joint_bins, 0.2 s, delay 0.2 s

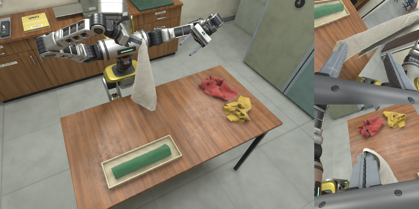R joints 140 37 -95 92 -22 64 -26, 348 7 1339, 0 81 -58, 100 -3 -4, 2. L joints 119 79 -84 99 -29 78 -6, 380 247 1257, 18 -89 -43, -71 -42 56, 63. Torso joints 393. Base. Camera 1115 -266 1845, -59 28 -76, 42 91 1

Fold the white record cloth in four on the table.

128 125 129 118 127 140 123 0 113 135 124 127 143 127 81 152 128 128 128 128
